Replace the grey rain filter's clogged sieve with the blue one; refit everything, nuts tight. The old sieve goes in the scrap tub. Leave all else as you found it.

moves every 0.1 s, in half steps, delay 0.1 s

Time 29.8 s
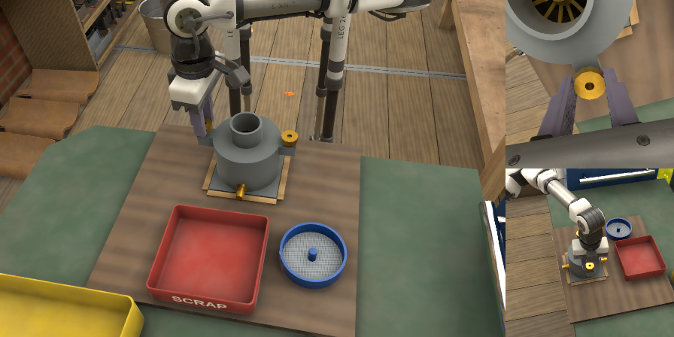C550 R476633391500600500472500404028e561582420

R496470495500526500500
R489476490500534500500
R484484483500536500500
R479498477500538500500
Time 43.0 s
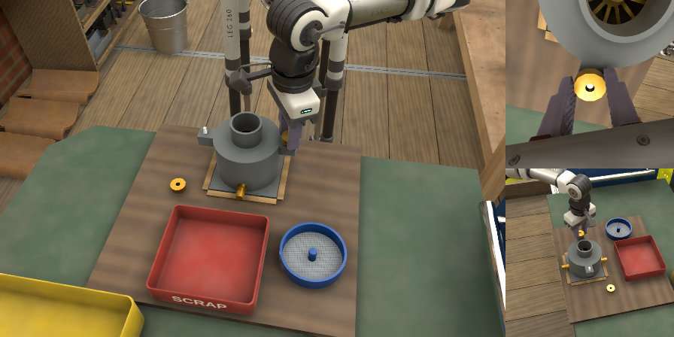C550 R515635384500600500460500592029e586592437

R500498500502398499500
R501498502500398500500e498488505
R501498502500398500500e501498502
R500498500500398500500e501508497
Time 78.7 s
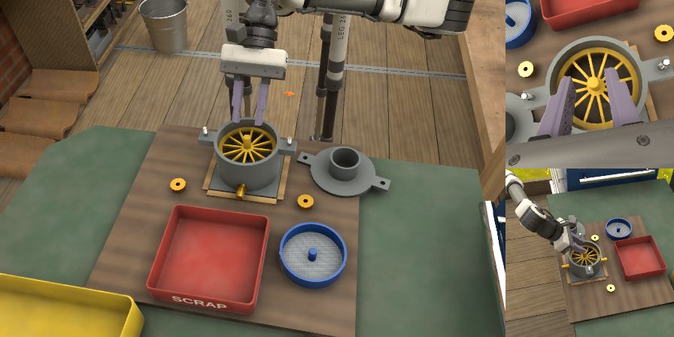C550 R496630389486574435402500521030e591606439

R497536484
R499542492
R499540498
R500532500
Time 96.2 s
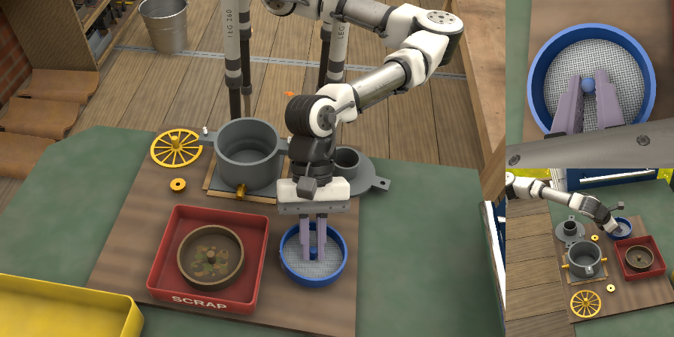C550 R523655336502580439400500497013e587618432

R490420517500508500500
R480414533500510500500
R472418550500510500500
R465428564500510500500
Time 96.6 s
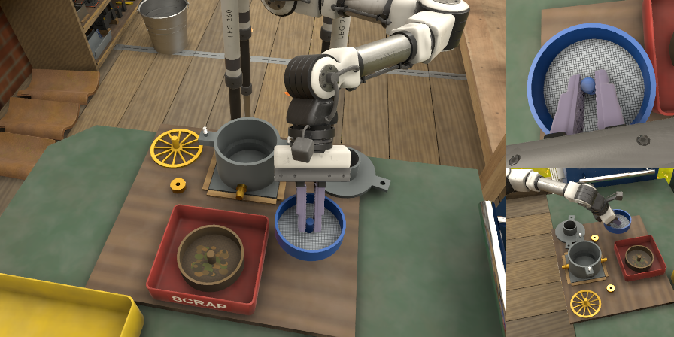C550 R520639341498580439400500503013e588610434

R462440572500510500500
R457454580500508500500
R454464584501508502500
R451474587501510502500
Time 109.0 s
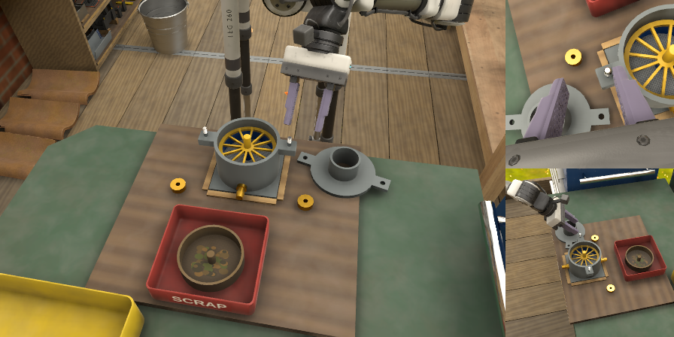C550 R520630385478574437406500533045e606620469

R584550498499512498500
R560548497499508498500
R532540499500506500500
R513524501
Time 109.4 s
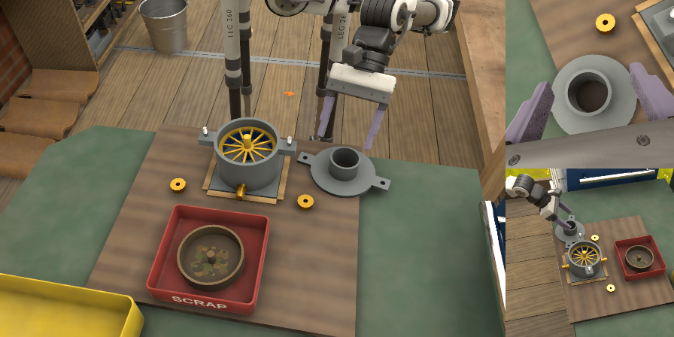C550 R541640385472574439409500542076e607635485

hold
hold
hold
R496512491
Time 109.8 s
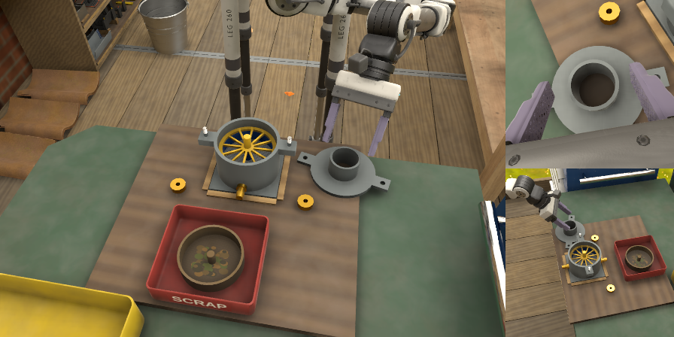C550 R542643385471574439410500543076e607638487

R491524484
R492540486
R494550492
R498546496
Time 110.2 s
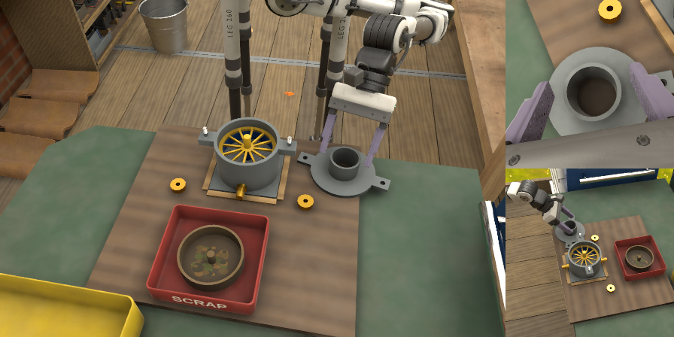C550 R541649382471574439410500543076e606640485

R500534500
R500518500
R500506500
hold
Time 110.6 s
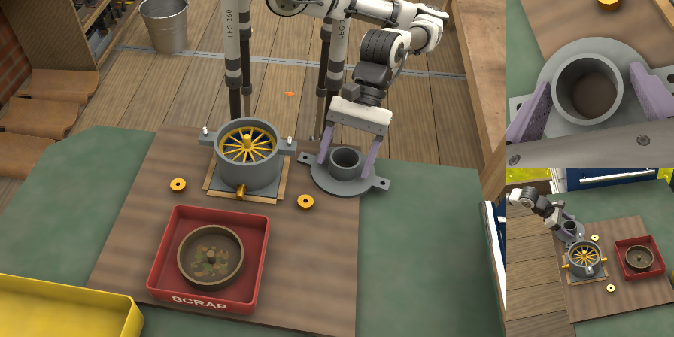C550 R541656382471574439410500543076e605645487

R500500500500500500474
hold
hold
hold
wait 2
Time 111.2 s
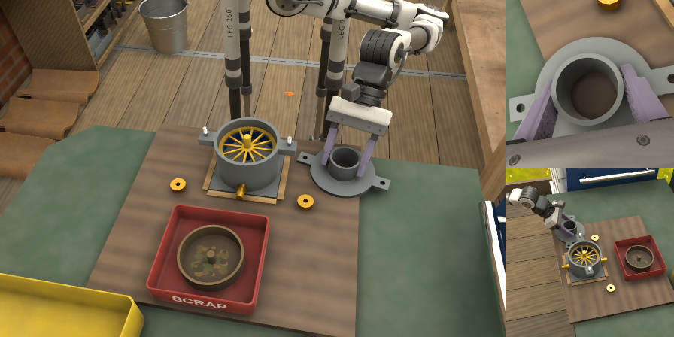C550 R541656382471574439410500543058e605645487

hold
hold
R500484500
R500464500500500500490
R498436501
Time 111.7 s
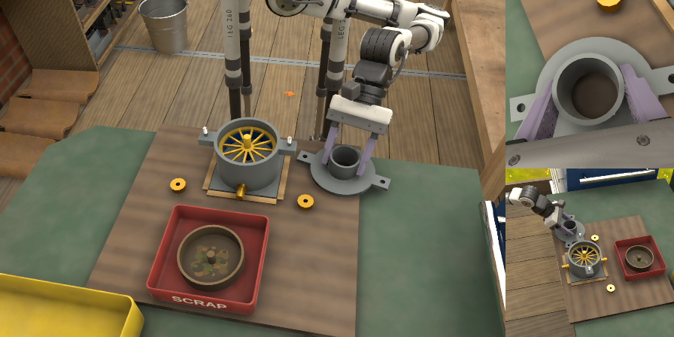C550 R541654382471574439410500543058e605644487

R496412502
R487400501500498500500
R480398500500496500500
R474398501498494501500
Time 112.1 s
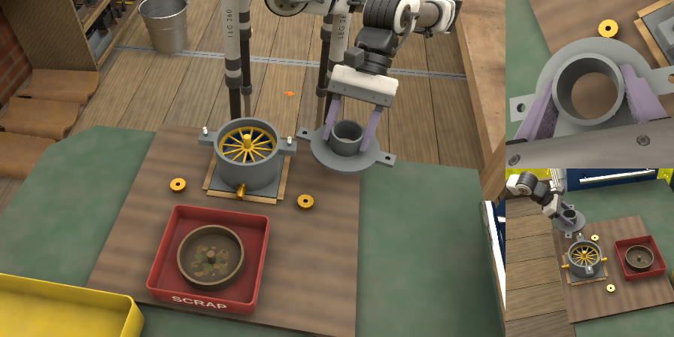C550 R539635382472574440409500542058e607633481

R468400501498492501500
R457406502500490500500
R446412502500490500500
R434420505498490501500
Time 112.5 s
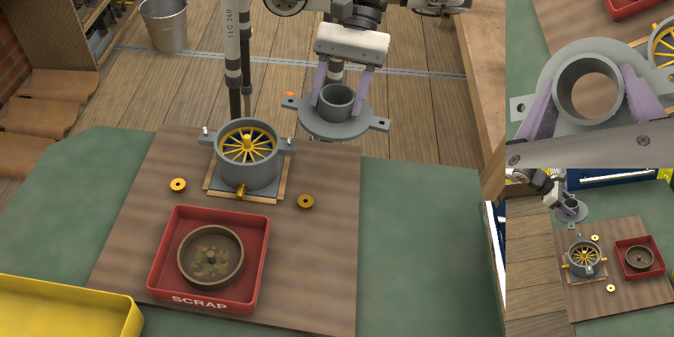C550 R531615383476574438407500536058e607615472

R425432505498490501500
R415450505500490500500
R407470506500490500500
R407502506500490500500
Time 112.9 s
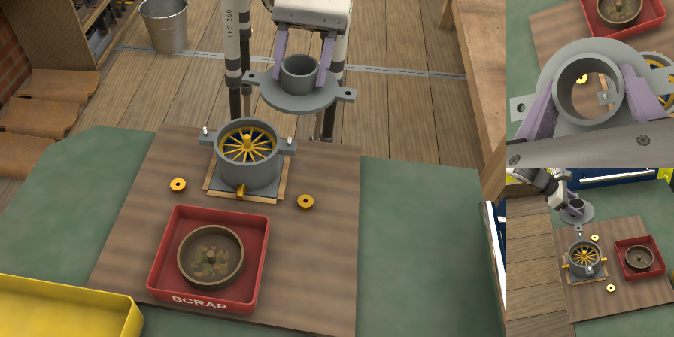C550 R514602384481574436404500529058e600596461

R413534506500490500500e456454445
R431564507498490501500e466478452
R452580506498492501500
R476578504500494500500
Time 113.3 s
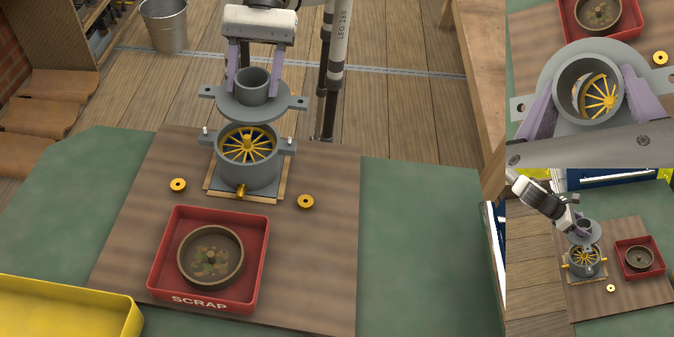C550 R497612385486574434402500521058e591585450

R492566501500494500500
R498550501
R501538502
R501520502
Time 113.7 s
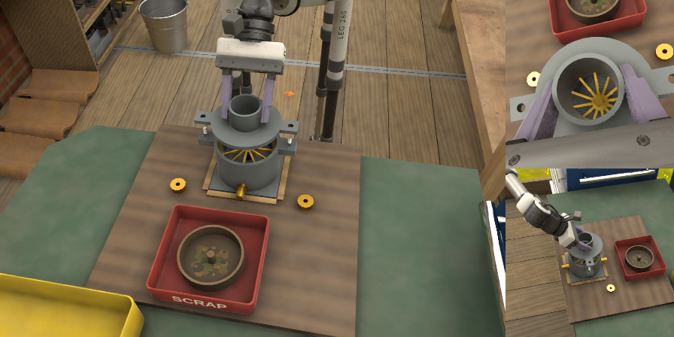C550 R495625385488574433402500518058e590587446

hold
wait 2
R500502500
R498508501
R499510503
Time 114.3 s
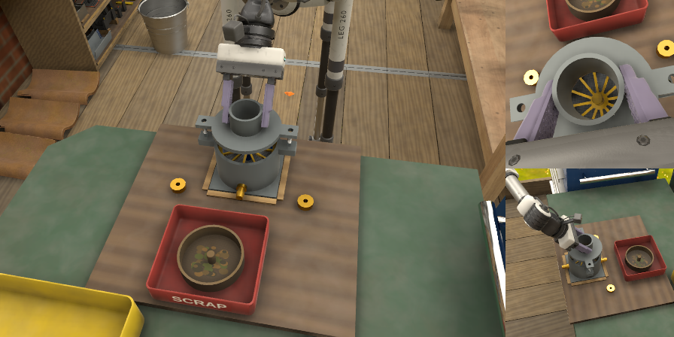C550 R495627385488574434402500518058e590588445

R501510502
R500508500
R500510500
R499510503
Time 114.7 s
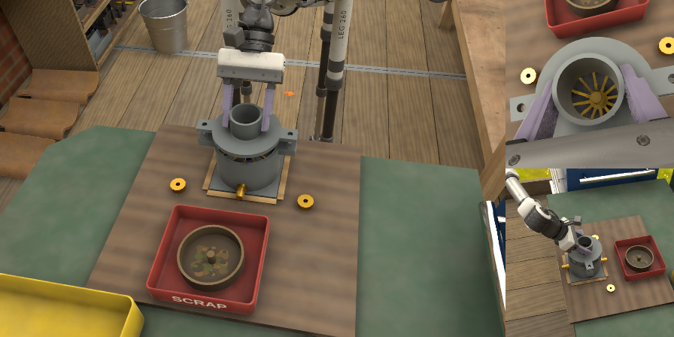C550 R495629385488574433402500518058e590589445

R501508502
R500508500
R500510500
R500510500
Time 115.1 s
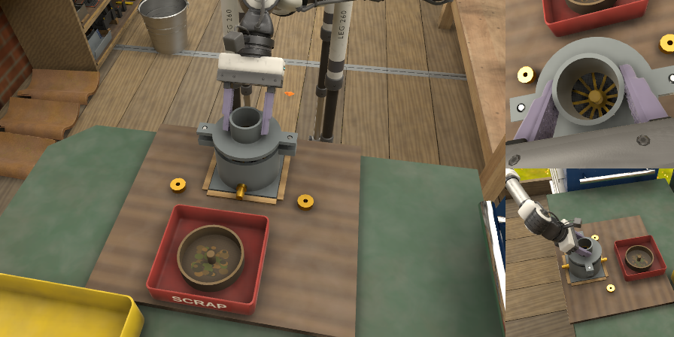C550 R495632385488574434402500518058e590590444

R500508500
R501508502
R501508502
hold
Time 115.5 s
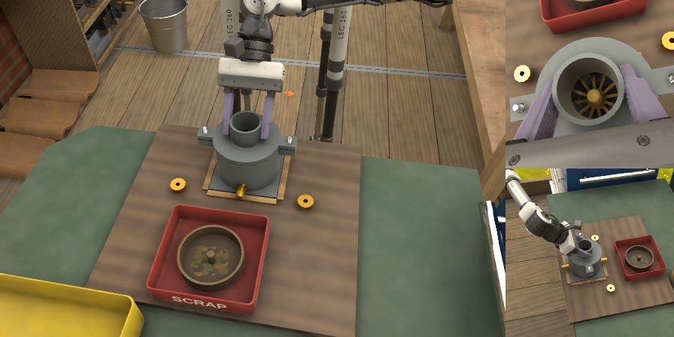C550 R495634385488574434402500518058e590591444

R500502500
hold
hold
R500498500
hold
hold
hold
R500500500500500500518
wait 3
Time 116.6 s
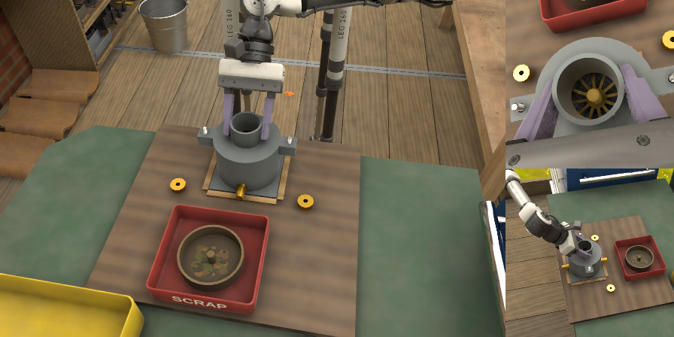C550 R495634385488574433402500518058e590591444

hold
hold
hold
hold
R500484500
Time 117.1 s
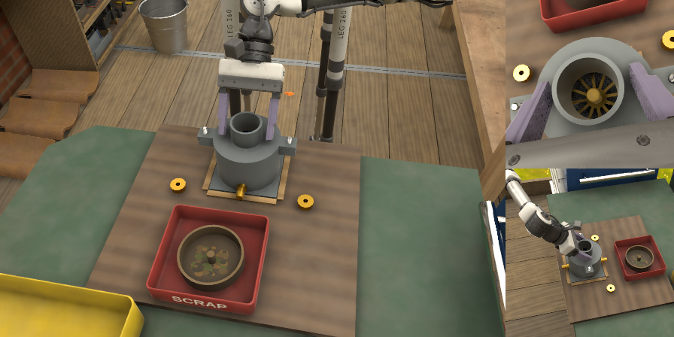C550 R495634385488574433402500518076e590591444

R500466500502498499500
R504442498507492501500
R507424497515486504500
R516412491522478506500e480486478
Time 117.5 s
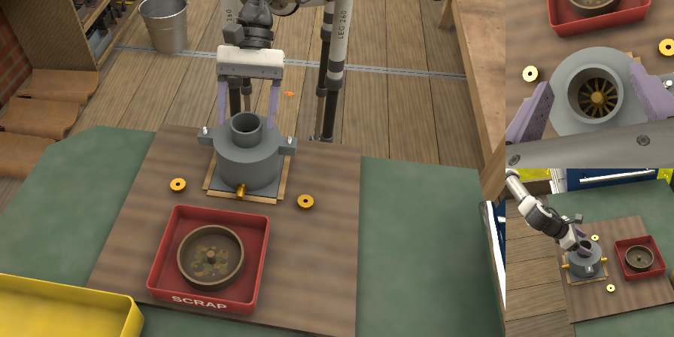C550 R496625385490576436401499514076e589588444

R525410482524474505500e477490473
R537422470527474506500
R551436458527474506467
R563466446524474505500
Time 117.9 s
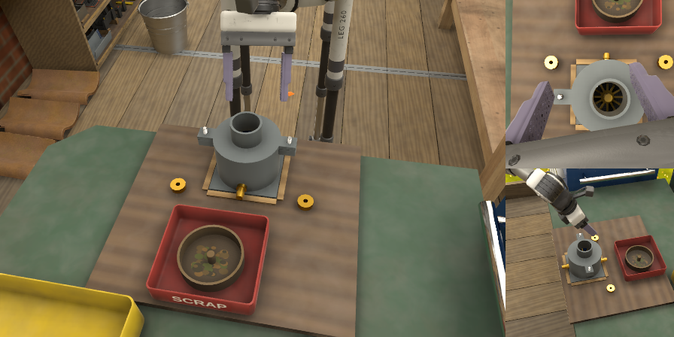C550 R502608380497586450400493495076e585583441

R568504441524474505500
R562542448524474505500
R553570457524474505500
R540588467526472504500
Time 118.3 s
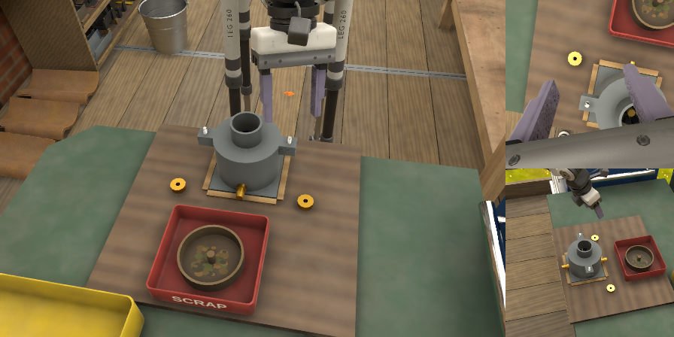C550 R515611369501594466403492475057e583583440

R530596478527472506500
R520600487525474507500
R515600494524474505500e500550476
R508598499524476505500
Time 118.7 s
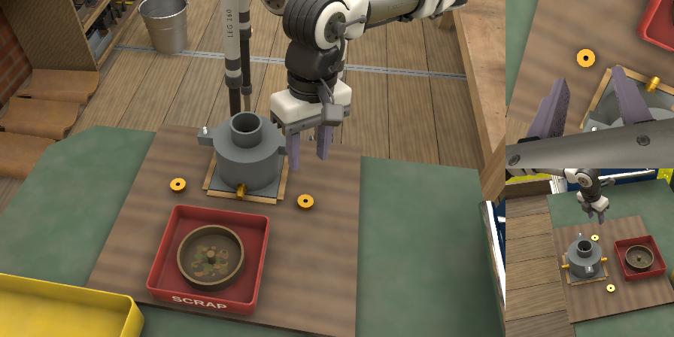C550 R521631365502599486411495455043e583591435

R504592500521478504500
R501572502514484502500
R499548503507492501500
R499524503503496501500
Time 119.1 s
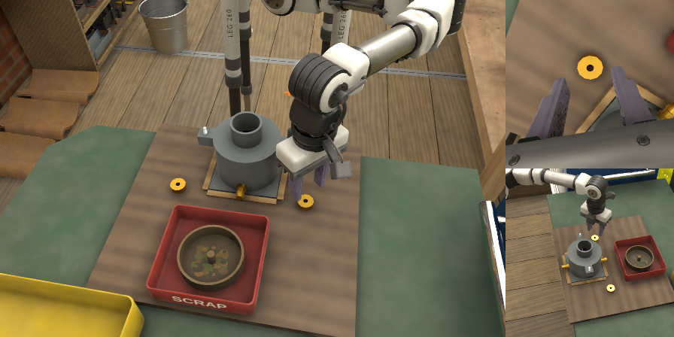C550 R522649365500600499418500442043e583600430

R500508500
hold
hold
R500508500
R500516500
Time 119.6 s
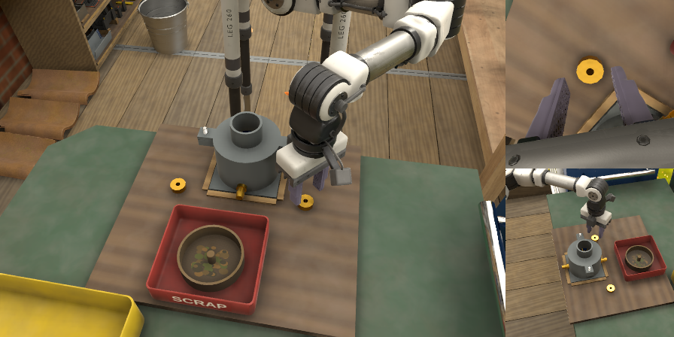C550 R522651365500600500419500442043e583602430

R500526500
R500530500
R500528500
R500522500
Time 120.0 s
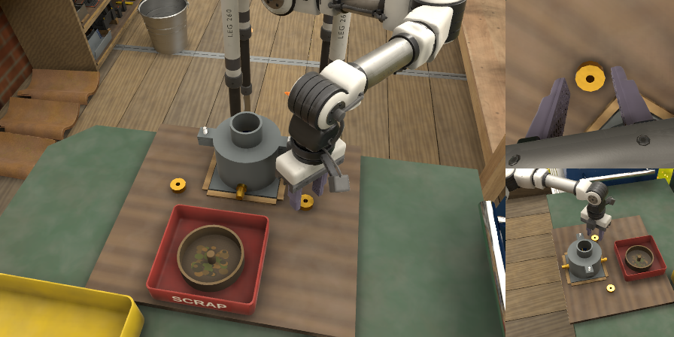C550 R522655365500600500419500442043e583604430

R500514500
hold
hold
R500498500500500500475
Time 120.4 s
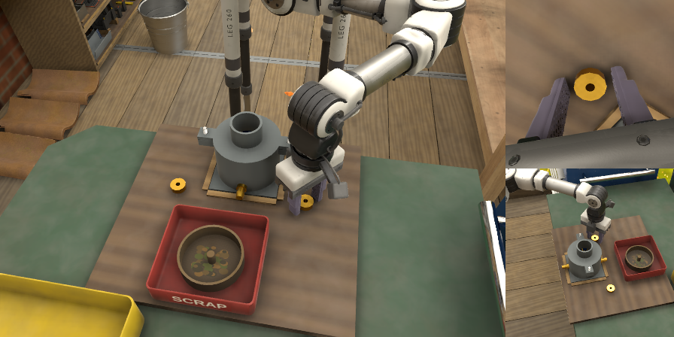C550 R522659365500600500419500442043e583606430

hold
hold
hold
hold
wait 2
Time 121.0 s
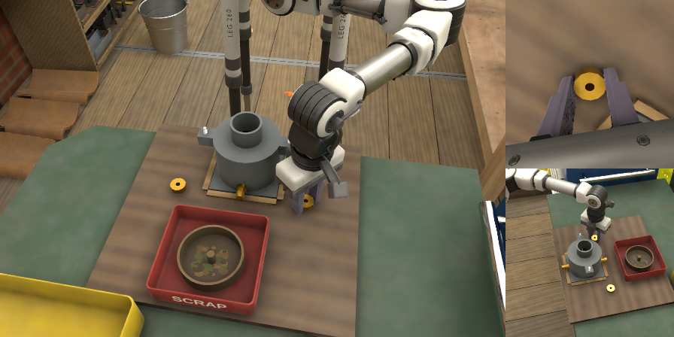C550 R522658365500600500419500442028e583606430

hold
R500482500
R499458503
R495430513500494500500
R490410526500486500500
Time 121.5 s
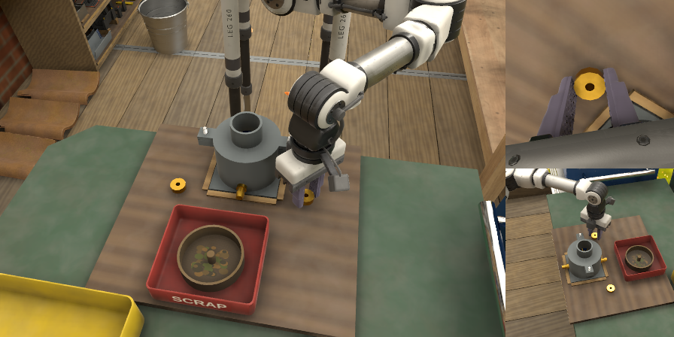C550 R522653365500600500419500441028e583604430

R487400539500476500500
R484400549500468500500
R480404555503464501500e497446523
R479412555503466501500e497450523
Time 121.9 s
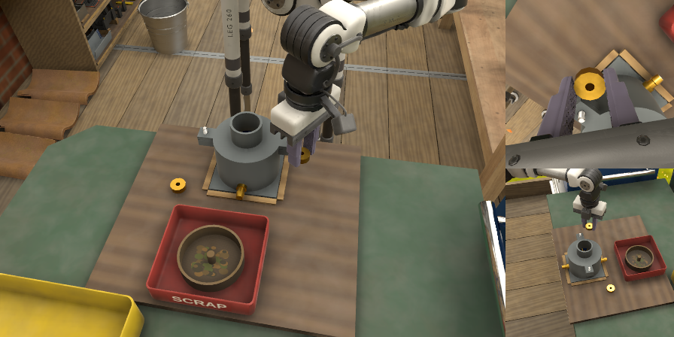C550 R519634373500600499430500429028e583592434

R481434550500472500500e496458521
R485458540500478500500
R492494521
R499518507
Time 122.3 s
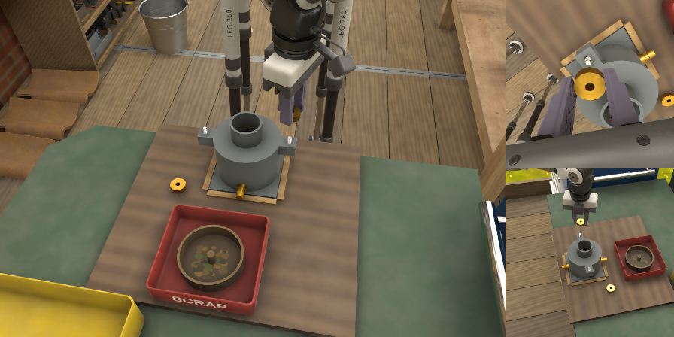C550 R515619384500600499447499415028e583583439

R500520500
hold
hold
R500500500
hold
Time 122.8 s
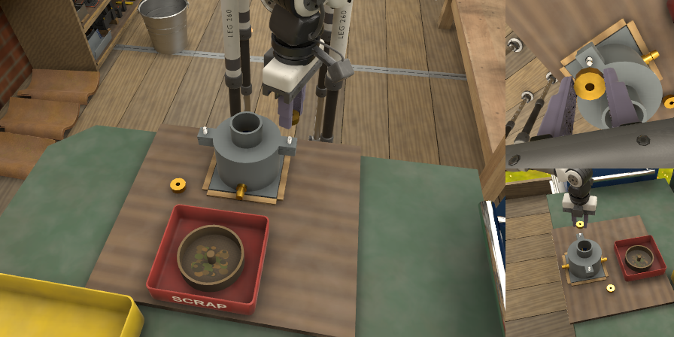C550 R515623384500600500447500415028e583584439

R500504500
R500508500
R500510500
R500510500
R498510501
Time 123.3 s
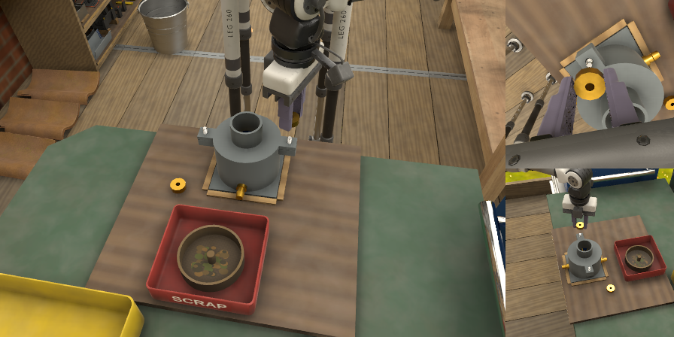C550 R515624384500600500447500415028e584585439

R500512500
R500512500
R500510500
R500510500
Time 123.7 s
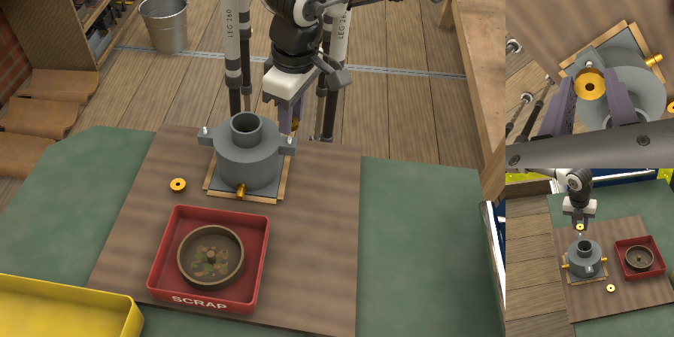C550 R515626384500600500447500415028e584585439

R500510500
R500510500
R500510500
R500510500
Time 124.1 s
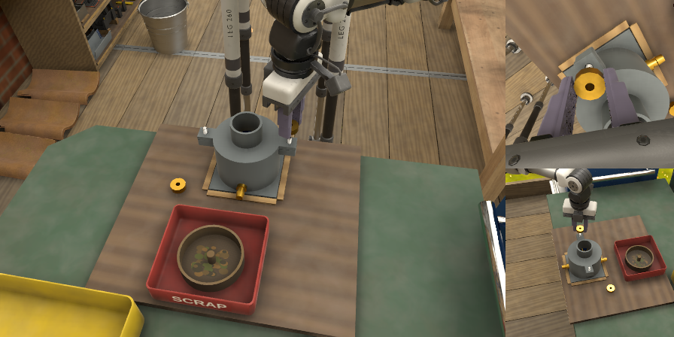C550 R515629384500600500447500415028e584586439

R500510500
R501510502
R501510502
R500510500
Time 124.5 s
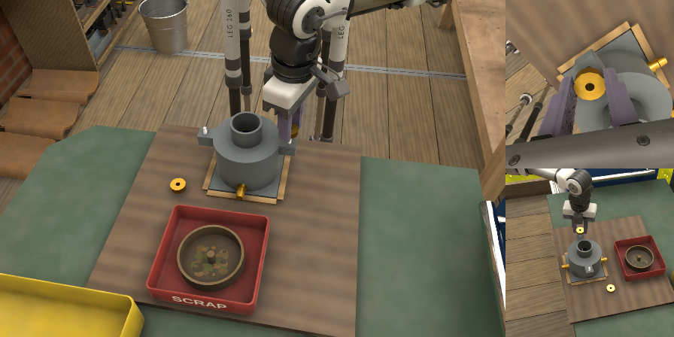C550 R515631384500600500447500415028e585587439

R500510500
R500510500
R500510500
R500510500
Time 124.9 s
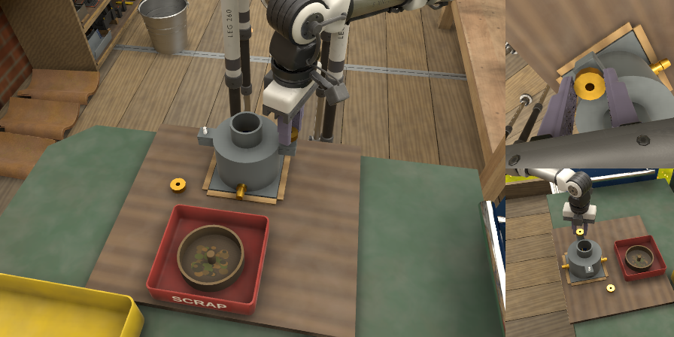C550 R515633384500600500447500415028e585588439

R500510500
hold
R500500500
hold
hold
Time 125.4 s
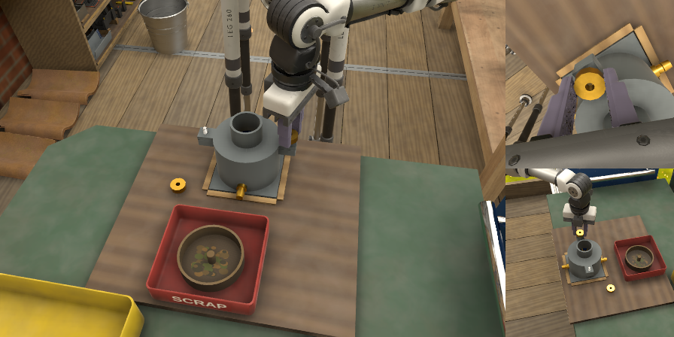C550 R515634384500600500447500415028e585589439

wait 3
R498500501500544500500
R498500501500588500500
R498500501500606500500
R498500501500608500500e500520491
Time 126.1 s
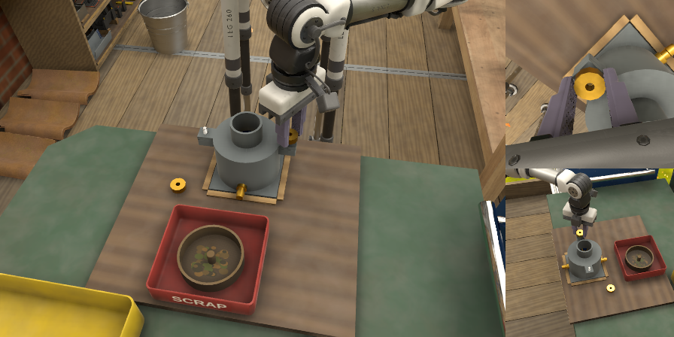C550 R515634384500600500431500428028e586592437

R500500500500610500500e501508497
R500500500500610500500e501508497
R500502500500608500500e501496502
R500502500500608500500
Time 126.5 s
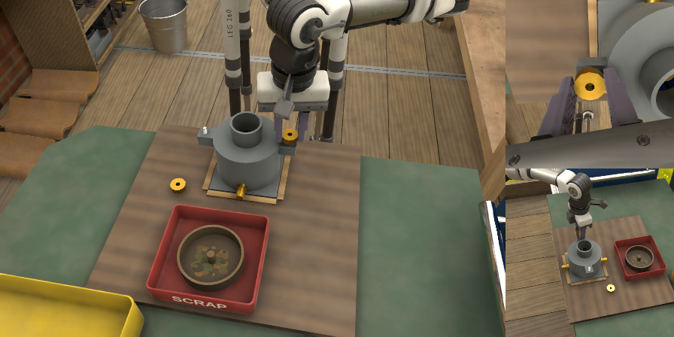C550 R515634384500600500400500509028e586595436

R500502500500608500500e502496504
R500502500500610500500e501500502
R500502500498610501500e502496504
R500502500500608500500e501498502
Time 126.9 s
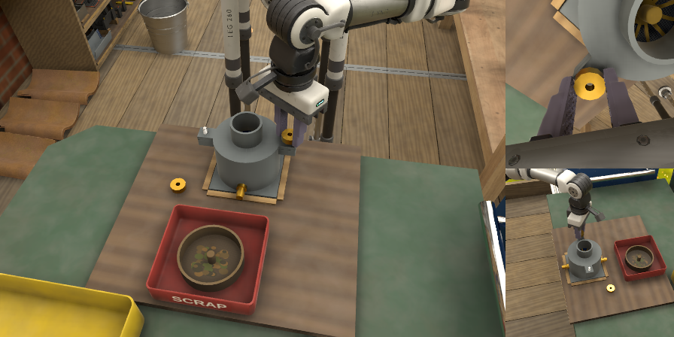C550 R515634384500600500437500578028e586594436

R500502500500608500500e502506499
R500502500500608500500e501498502
R500502500498608501500
R500502500498608501500e499504498
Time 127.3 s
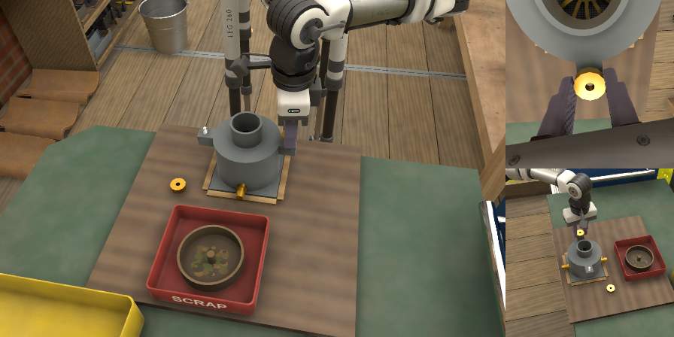C550 R515634384500600500502500600028e586594436

R500502500500610500500e500500500
R500502500498610501500e500502500
R500502500498608501500e498496501
R499502498500608500500
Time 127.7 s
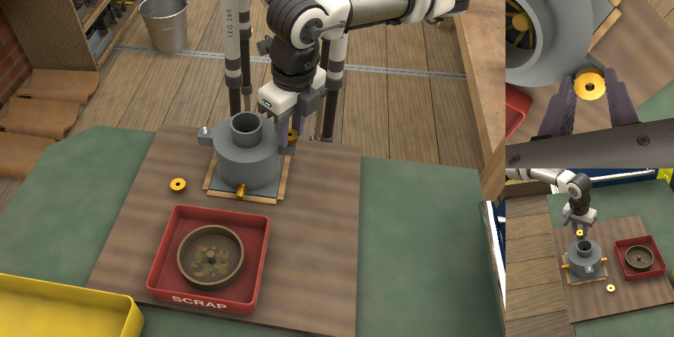C550 R515635384500600500573500568028e586595436

R499502498500608500500e501496502
R499502498498608501500e501498502
R499502498498608501500
R499502498500604500510
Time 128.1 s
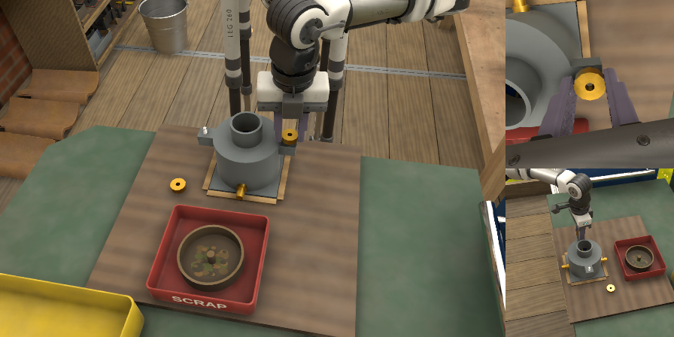C550 R515635384500600500600500496028e586594436

R499502498500580500500
R499502498498544501500
R499502498498482501500
R499502498500424500500
